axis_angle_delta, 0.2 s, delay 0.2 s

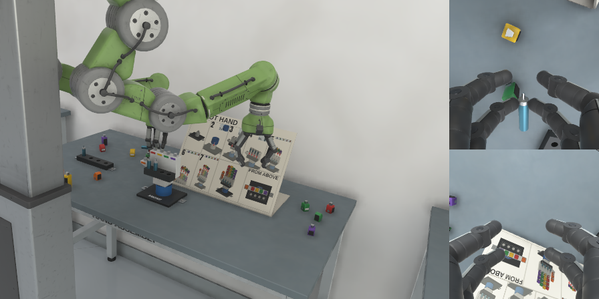R 405 -375 990, 0 0 -100, -51 86 0, 48, tips 19 -32 146, 18 32 147, -18 32 147, -18 -32 146. L 567 130 856, 1 0 -100, -95 -30 -1, 26, tips 18 21 147, 18 -21 147, -18 -13 148, -18 13 147. Base. Camera -622 -840 1442, 82 45 -35, 51 -86 9

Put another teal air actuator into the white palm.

right position: 0.0 0.0 0.0; gripper: 4.8; thumb: -0.1 0.0 0.0; index: 0.0 0.0 0.0; middle: 0.0 0.0 0.0; ring: 0.0 0.1 0.0
left position: -4.3 0.4 -0.6; rotation: 0.01 0.01 -1.00 41.2; gripper: 2.7; thumb: 0.0 0.1 0.0; index: 0.0 -0.1 0.0; middle: 0.0 0.6 -0.2; ring: 0.0 -0.6 -0.2
base: 0.0 0.0 0.0
